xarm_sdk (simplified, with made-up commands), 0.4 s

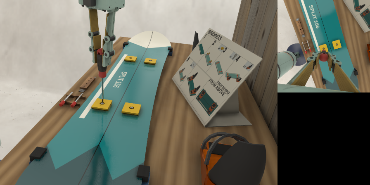R 18 -615 194, 3 0 -100, -46 -89 -1, 31. Base. Camera -764 -834 483, 88 10 -46, 14 -99 7
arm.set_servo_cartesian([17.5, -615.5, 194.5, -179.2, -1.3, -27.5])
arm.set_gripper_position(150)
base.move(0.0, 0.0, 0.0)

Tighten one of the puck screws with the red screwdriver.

arm.set_servo_cartesian([17.5, -618.5, 195.1, -179.2, -1.3, 11.1])
arm.set_gripper_position(112)
